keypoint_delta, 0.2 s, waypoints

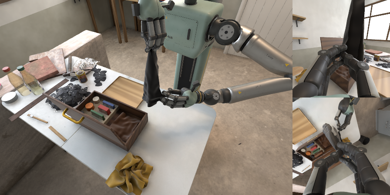R 8 283 492, 6 95 -30, 59 -27 -76, 0, tips 0 -4 144, 23 0 145, 0 12 149, -23 0 145. L 55 500 452, -96 -23 -17, -18 3 98, 0, tips 0 7 145, 23 5 144, 0 -7 149, -23 5 144. Base. Camera 729, -3 74 67, 100 4 0

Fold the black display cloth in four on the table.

R502501501498500502507498499t500508496i500500500m500490496r500502500 L516489490496510511496508502t500489494i500500500m500512495r500500500 B500500500
